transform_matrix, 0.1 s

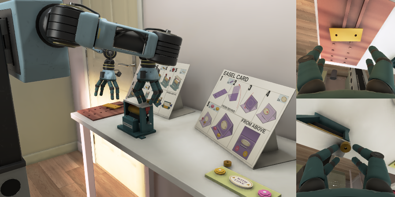R 443 -67 148, -11 -5 -99, 43 -90 0, 31, tips 18 -24 131, 19 24 131, -19 24 131, -19 -23 131. L 467 326 86, -18 -4 -98, 24 -97 0, 109, tips 19 62 131, 19 -63 131, -19 -63 131, -19 63 131. Base. Camera -228 -994 479, 57 78 -27, 80 -60 -3
right matrix: 0.895 0.433 -0.109 0.443 0.429 -0.901 -0.055 -0.067 -0.122 0.002 -0.993 0.148; gripper: 0.031; thumb: 0.018 -0.024 0.131; index: 0.019 0.024 0.131; middle: -0.019 0.024 0.131; ring: -0.019 -0.023 0.131
left matrix: 0.954 0.237 -0.184 0.467 0.233 -0.972 -0.040 0.326 -0.189 -0.005 -0.982 0.086; gripper: 0.109; thumb: 0.019 0.062 0.131; index: 0.019 -0.063 0.131; middle: -0.019 -0.063 0.131; ring: -0.019 0.063 0.131
base: 0.000 0.000 0.000

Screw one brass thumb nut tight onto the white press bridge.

right matrix: 0.464 0.884 -0.056 0.451 0.877 -0.467 -0.110 -0.076 -0.123 0.002 -0.992 0.147
left middle: -0.019 -0.062 0.131; ring: -0.019 0.062 0.131
